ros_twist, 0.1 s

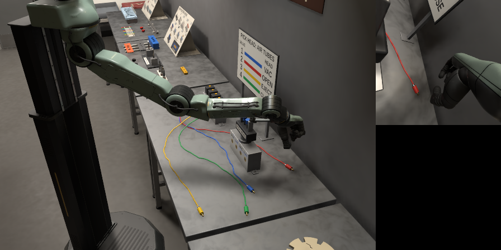R 861 210 1004, 32 -4 -95, 20 98 3, 15, tips 22 32 129, 23 81 131, 8 52 89, -14 48 79. Base. Camera 956 -1050 1862, -34 77 -53, 92 38 -4

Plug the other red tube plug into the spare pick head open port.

twist: {linear: {x: 0.001, y: 0.000, z: -0.091}, angular: {x: 0.00, y: 0.00, z: 0.00}}
gripper: {position: 0.015}
thumb: {thumb_x: 0.000, thumb_y: 0.000, thumb_z: 0.000}
index: {index_x: 0.000, index_y: 0.000, index_z: 0.000}
middle: {middle_x: 0.000, middle_y: 0.000, middle_z: 0.000}
ring: {ring_x: 0.000, ring_y: 0.000, ring_z: 0.000}
cmd_vel: {linear: {x: 0.000, y: 0.000}, angular: {z: 0.00}}
